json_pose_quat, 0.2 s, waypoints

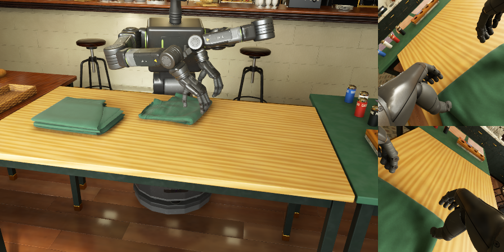R 587 53 854, -15 -5 -99, 34 94 -10, 60, tips 15 9 124, 21 84 125, 4 85 125, -13 85 122, -27 86 109. L 416 126 854, 4 -15 -99, -56 -82 10, 60, tips 15 -9 124, 21 -84 125, 4 -84 125, -13 -85 122, -27 -87 109. Base. Camera 1815 -90 1339, -90 9 -42, 9 100 2
{"right": {"position": [0.587, 0.053, 0.854], "rotation": [0.071, -0.174, -0.981, 0.038], "gripper": 0.060, "thumb": [0.015, 0.009, 0.124], "index": [0.021, 0.084, 0.125], "middle": [0.004, 0.085, 0.125], "ring": [-0.013, 0.085, 0.122], "little": [-0.027, 0.086, 0.109]}, "left": {"position": [0.416, 0.126, 0.854], "rotation": [0.065, 0.954, -0.289, 0.041], "gripper": 0.060, "thumb": [0.015, -0.009, 0.124], "index": [0.021, -0.084, 0.125], "middle": [0.004, -0.084, 0.125], "ring": [-0.013, -0.085, 0.122], "little": [-0.027, -0.087, 0.109]}, "base": [0.000, 0.000, 0.000]}

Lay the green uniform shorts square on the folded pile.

{"right": {"position": [0.586, 0.052, 0.828], "index": [0.021, 0.085, 0.125]}, "left": {"position": [0.415, 0.127, 0.829], "rotation": [0.066, 0.953, -0.292, 0.041]}}
